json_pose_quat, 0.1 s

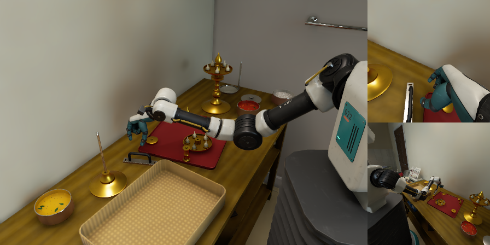R 651 -379 79, 16 21 -96, 83 -55 2, 29, tips 15 16 124, 15 78 125, 7 43 74, -10 40 66, -21 39 60. Base. Camera 423 505 728, 4 -84 -54, -100 -3 -2
{"arm": {"position": [0.651, -0.379, 0.079], "rotation": [0.056, -0.873, -0.470, -0.122], "gripper": 0.029, "thumb": [0.015, 0.016, 0.124], "index": [0.015, 0.078, 0.125], "middle": [0.007, 0.043, 0.074], "ring": [-0.010, 0.040, 0.066], "little": [-0.021, 0.039, 0.060]}, "base": [0.000, 0.000, 0.000]}

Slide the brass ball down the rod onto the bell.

{"arm": {"position": [0.626, -0.434, 0.080], "rotation": [0.050, -0.894, -0.427, -0.124], "gripper": 0.030, "little": [-0.022, 0.039, 0.059]}}
